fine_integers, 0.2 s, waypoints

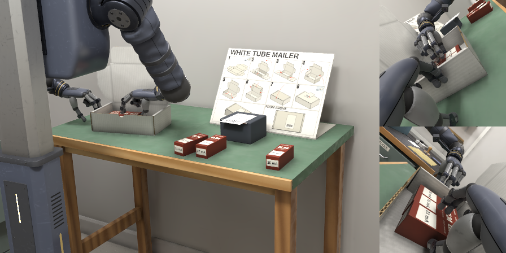R 511 85 848, -6 50 -86, -11 86 50, 52, tips 15 13 124, 24 80 126, 6 80 125, -10 41 64, -22 39 58. L 481 253 842, 9 -45 -89, -17 87 -46, 52, tips 15 -13 125, 24 -80 125, 6 -80 125, -9 -40 66, -21 -39 60. Base. Camera -1079 -984 1355, 85 44 -28, 45 -89 -4
51115,8481,84774,1906,-29946,-8103,5246,1501,1266,12436,2382,7997,12566,604,8028,12547,-974,4126,6442,-2155,3943,5762,48139,25280,84181,-2899,29902,-7345,5240,1511,-1288,12460,2356,-8039,12540,617,-8017,12523,-947,-4015,6581,-2128,-3886,5987,0,0,0

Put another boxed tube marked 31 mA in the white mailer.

51198,8092,87052,1940,-30307,-6877,5070,1499,1422,12427,2379,8018,12567,602,8034,12543,-975,4027,6538,-2151,3944,5939,48132,25262,84195,-2895,29903,-7334,5235,1498,-1320,12457,2354,-8055,12541,615,-7993,12520,-950,-3984,6548,-2112,-3885,5991,2,0,-1
